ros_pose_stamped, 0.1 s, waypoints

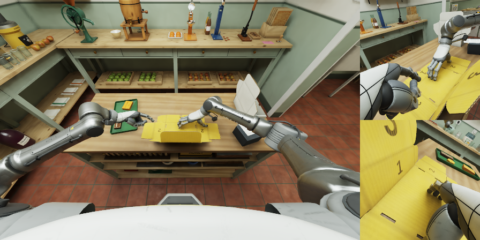R 582 -87 795, -12 -1 -99, 1 100 -1, 104, tips 6 -40 114, 25 143 112, 7 145 110, -11 143 108. L 473 196 949, -22 -41 -89, -87 50 -2, 0, tips 27 -86 102, 31 -118 131, 6 -44 71, -11 -40 63. Base. Head 0 52. Camera 127 2 1476, 61 0 -79, 0 -100 0
right_pose: {position: {x: 0.5821, y: -0.0866, z: 0.7954}, orientation: {x: -0.005, y: -0.998, z: 0.007, w: 0.058}}
right_gripper: {position: 0.1037}
right_thumb: {thumb_x: 0.0057, thumb_y: -0.0396, thumb_z: 0.1143}
right_index: {index_x: 0.0247, index_y: 0.1427, index_z: 0.1120}
right_middle: {middle_x: 0.0065, middle_y: 0.1450, middle_z: 0.1101}
right_ring: {ring_x: -0.0112, ring_y: 0.1432, ring_z: 0.1083}
left_pose: {position: {x: 0.4733, y: 0.1958, z: 0.9494}, orientation: {x: 0.483, y: -0.843, z: 0.126, w: 0.201}}
left_gripper: {position: 0.0000}
left_thumb: {thumb_x: 0.0273, thumb_y: -0.0857, thumb_z: 0.1020}
left_index: {index_x: 0.0309, index_y: -0.1185, index_z: 0.1306}
left_middle: {middle_x: 0.0057, middle_y: -0.0438, middle_z: 0.0713}
left_ring: {ring_x: -0.0106, ring_y: -0.0405, ring_z: 0.0634}
base: {forward: 0.0000, left: 0.0000, turn_left: 0.000}
head: {pan: 0.001, tilt: 0.909}

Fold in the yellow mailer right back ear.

right_pose: {position: {x: 0.5774, y: -0.0917, z: 0.7807}, orientation: {x: -0.003, y: -0.997, z: 0.039, w: 0.070}}
right_thumb: {thumb_x: 0.0057, thumb_y: -0.0375, thumb_z: 0.1154}
right_index: {index_x: 0.0251, index_y: 0.1425, index_z: 0.1120}
right_middle: {middle_x: 0.0084, middle_y: 0.1172, middle_z: 0.1231}
right_ring: {ring_x: -0.0119, ring_y: 0.1426, ring_z: 0.1085}
left_pose: {position: {x: 0.4664, y: 0.2086, z: 0.9317}, orientation: {x: 0.430, y: -0.885, z: 0.113, w: 0.140}}
left_thumb: {thumb_x: 0.0277, thumb_y: -0.0854, thumb_z: 0.1022}
left_index: {index_x: 0.0308, index_y: -0.1183, index_z: 0.1306}
left_middle: {middle_x: 0.0058, middle_y: -0.0436, middle_z: 0.0693}
left_ring: {ring_x: -0.0104, ring_y: -0.0403, ring_z: 0.0633}
base: {forward: -0.0003, left: -0.0004, turn_left: 0.000}
head: {pan: 0.000, tilt: 0.906}
